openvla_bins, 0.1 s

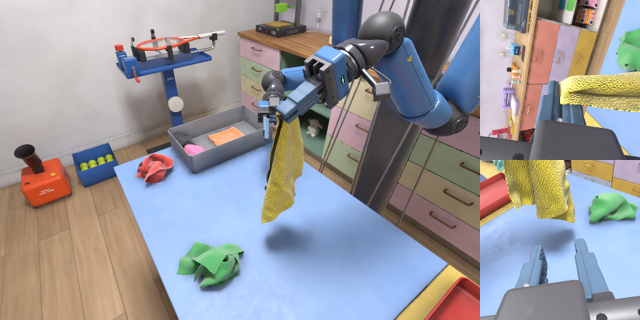R 97 -62 743, -5 86 -51, -100 -1 7, 34. L 84 -86 472, -77 64 -2, 40 51 76, 5. Base. Camera 607, -3 -79 -62

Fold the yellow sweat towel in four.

131 128 126 126 129 129 91 127 128 128 128 124 125 1 128 128 128
